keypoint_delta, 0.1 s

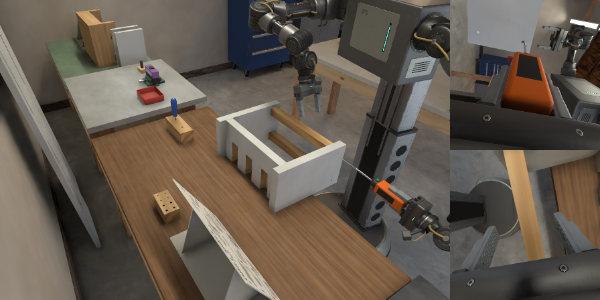R 349 662 1178, 18 94 -29, -86 0 -51, 77. L 559 777 801, -50 -6 86, 3 -100 -5, 42. Base. Camera 937, -1 59 81, 100 1 0

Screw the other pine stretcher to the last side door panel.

R511544485 L500500500500509500500489499 B500500500
